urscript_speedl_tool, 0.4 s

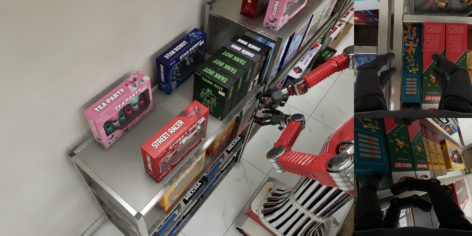R 435 1202 1024, -86 51 -4, -5 -15 -99, 38, tips 14 -75 146, 18 -22 98, -18 74 147, -18 22 98. L 496 1347 1056, -67 45 58, -65 1 -76, 78, tips 18 48 147, 18 -46 147, -18 -46 147, -18 46 147. Camera 1472, 0 79 61, 100 0 0

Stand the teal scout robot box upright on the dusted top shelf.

speedl(in_tool([-0.003, 0.026, -0.025, 0.07, 0.42, 0.53]), a=5) # right
rq_move(182) # right
set_thumb([0.000, 0.000, 0.000]) # right
set_index([0.000, 0.000, 0.000]) # right
set_middle([0.000, 0.000, 0.000]) # right
set_ring([0.000, 0.000, 0.000]) # right
speedl(in_tool([-0.064, 0.001, -0.009, 0.00, 0.03, 0.00]), a=5) # left
rq_move(97) # left
set_thumb([0.000, 0.000, 0.000]) # left
set_index([0.000, 0.000, 0.000]) # left
set_middle([0.000, 0.000, 0.000]) # left
set_ring([0.000, 0.000, 0.000]) # left
